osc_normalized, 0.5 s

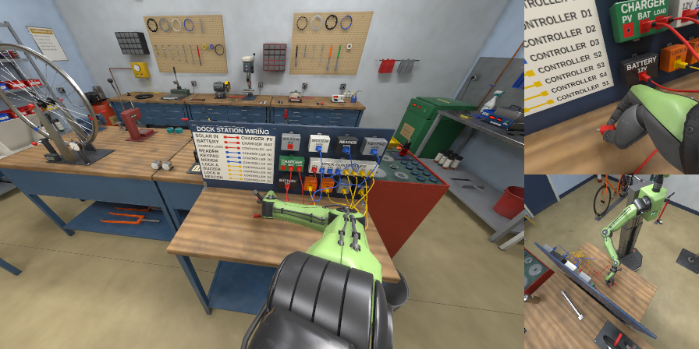R 434 -644 68, 69 -15 -71, -20 -98 1, 2, tips 15 34 124, 16 58 125, 7 45 62, -10 44 55. Base. Head -60 36. Camera 94 -76 702, 41 -70 -58, -86 -50 0

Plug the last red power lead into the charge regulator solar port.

[-0.166, -0.157, 0.463, -0.147, 0.074, -0.672, 0.99, 0.012, 0.074, -0.038, 0.018, -0.070, -0.043, 0.000, 0.000, 0.000, 0.000, -0.007, 0.002, 0.000, 0.000, 0.000, 0.000, 0.000]
